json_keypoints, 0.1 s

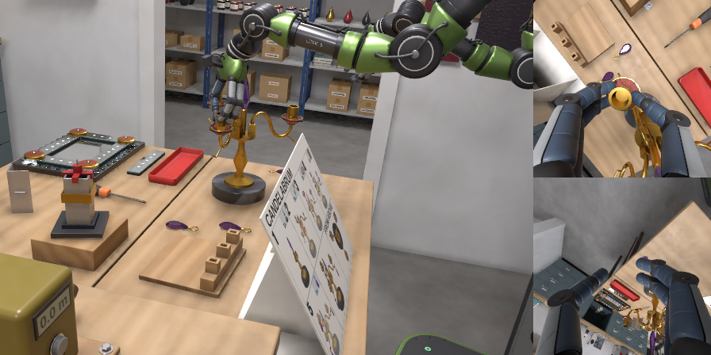R 565 -139 315, 41 2 -91, -80 49 -35, 38, tips 0 -28 146, 12 27 146, -12 27 146. L 687 375 256, -1 32 -95, 91 -40 -14, 20, tips 0 19 145, 12 -17 146, -12 -18 147. Base. Camera 30 1324 602, 44 -81 -39, -86 -51 9
{"right": {"points": [516.5, -140.6, 424.6, 588.3, -152.8, 324.9, 542.0, -124.2, 304.9], "thumb": [0.0, -28.1, 145.5], "index": [11.5, 27.2, 146.1], "middle": [-11.5, 26.7, 146.3]}, "left": {"points": [688.1, 336.9, 369.9, 705.2, 367.5, 253.4, 669.0, 383.3, 259.0], "thumb": [0.0, 19.3, 144.6], "index": [11.5, -17.0, 145.9], "middle": [-11.5, -18.3, 146.5]}, "base": [0.0, 0.0, 0.000]}

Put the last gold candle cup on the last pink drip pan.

{"right": {"points": [516.6, -140.6, 424.6, 588.1, -152.7, 324.7, 542.2, -124.3, 305.0], "thumb": [0.0, -27.3, 145.5], "index": [11.5, 27.3, 146.1], "middle": [-11.5, 26.8, 146.2]}, "left": {"points": [686.0, 333.5, 369.1, 697.9, 368.4, 254.3, 676.0, 379.5, 258.0], "thumb": [0.0, 12.1, 142.3], "index": [11.5, -12.0, 144.3], "middle": [-11.5, -11.2, 144.5]}}
